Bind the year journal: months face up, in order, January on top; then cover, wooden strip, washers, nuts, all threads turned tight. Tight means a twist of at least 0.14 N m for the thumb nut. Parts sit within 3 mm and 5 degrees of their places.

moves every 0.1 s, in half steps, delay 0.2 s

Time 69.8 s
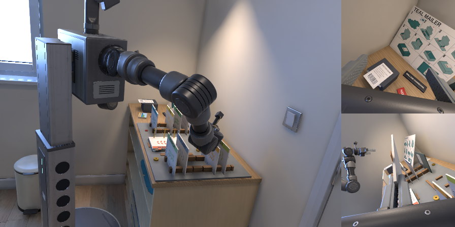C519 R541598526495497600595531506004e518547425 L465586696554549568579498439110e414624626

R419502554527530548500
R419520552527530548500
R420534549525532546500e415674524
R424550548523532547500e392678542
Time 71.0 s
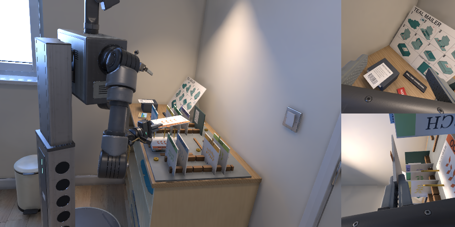C519 R500629557577492563514599496004e458626450 L464586696554549568579498439110e414624626

R494538506501506510500e485508522
R500520500
R501510497500500500500
hold
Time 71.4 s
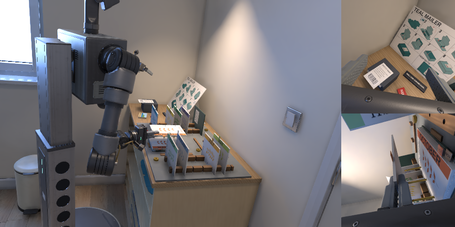C519 R497640560583500556500600500004e446630461 L464586696554549568579498439110e414624626

R498500501
hold
hold
hold
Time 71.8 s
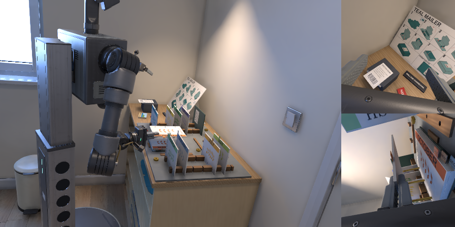C519 R497641559583500556500600500004e447630461 L465586696554549568579498439110e414624626

R503502501502500499500
R503508501
R501512502
R500516500
R500518500495500498500
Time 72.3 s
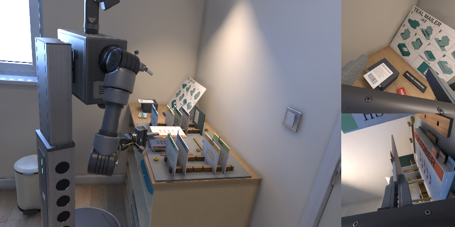C519 R497642560583500556500600500004e447631461 L465586696554549568579498439110e414624626

R500520500489500498500
R500522500486500496500
R498522501486500496500
R499522503486500496500
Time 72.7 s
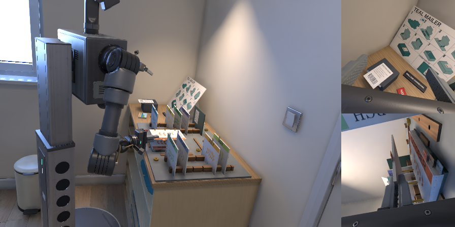C519 R497645560583501556501600496004e447631462 L465586696554549568579498439110e414624626

R501518502486500496500
R500512500
hold
hold
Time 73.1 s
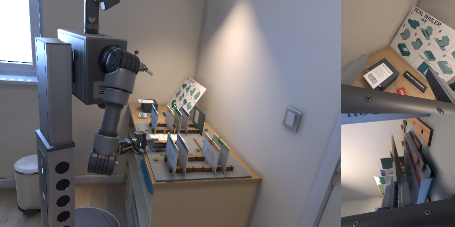C519 R497650560583505555504599485004e446631463 L465586696554549568579498439110e414624626

hold
R500498500500500500514
hold
R500500500
hold
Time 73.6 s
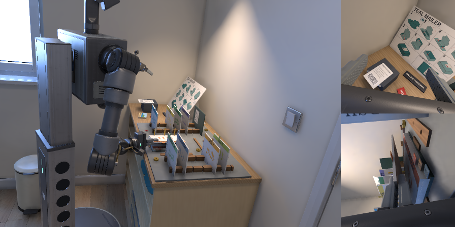C519 R497651560583506555504599485004e446631463 L465586696554549568579498439110e414624626

hold
hold
R497502499499500503500
R492506494494500508500
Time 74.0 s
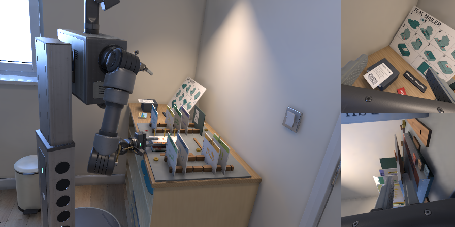C519 R497651560583505555504599485018e446631463 L465586696554549568579498439110e414624626

R478506486494500508500
R464502477
R456496471
R453490470
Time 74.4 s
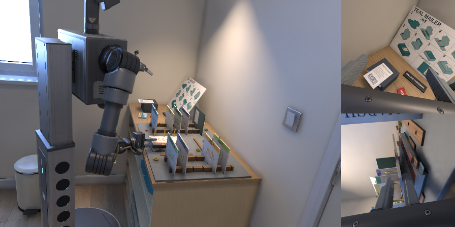C519 R494652558583511555500598482018e445630461 L465586696554549568579498439110e414624626

R460484478496494495500
R471476491492484488500
R483470506484476480500
R491464518480468473500e568490465
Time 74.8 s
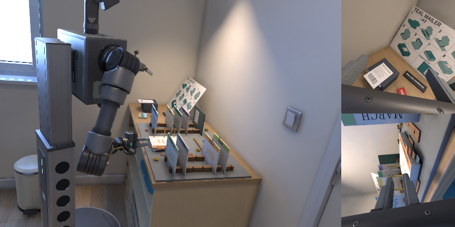C519 R485649553581510558502598480018e440627455 L464586696554549568579498439110e414624626

R497460527477462470500e590490466
R501460534475458466500
R505460539475456464500
R509460543473454465500
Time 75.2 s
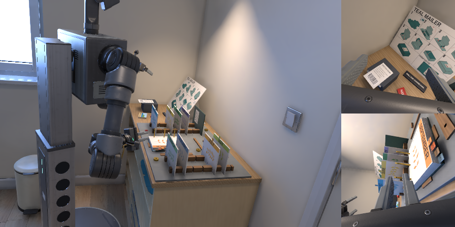C519 R483641557566506575528591469018e453625448 L465586696554549568579498439110e414624626

R510464545472456463500
R510466547472456461500
R513468548471456459500
R513472550472456461500
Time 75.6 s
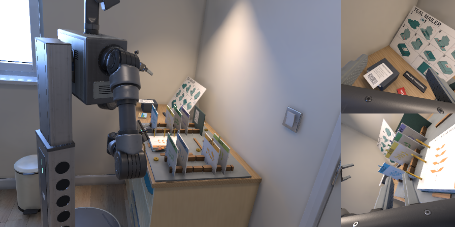C519 R485633566540508591561571467018e475621445 L465586696554549568579498439110e414625626

R514476552473456461500
R515480554473458461500
R517486555475458460500
R517494555480460460500
